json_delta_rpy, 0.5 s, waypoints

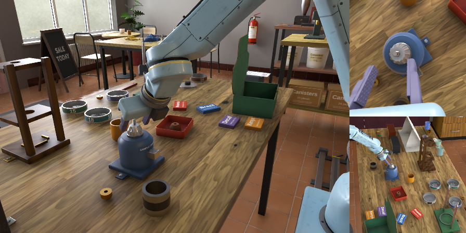R 561 103 136, 53 -20 -82, -37 -93 -1, 52. Camera 181 581 401, 48 -79 -39, -86 -52 -1

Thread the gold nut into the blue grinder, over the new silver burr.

{"arm": {"position": {"x": -1.0, "y": 110.0, "z": -53.1}, "rotation": {"roll": 12.4, "pitch": 28.3, "yaw": 15.3}, "grip": 0.61}}
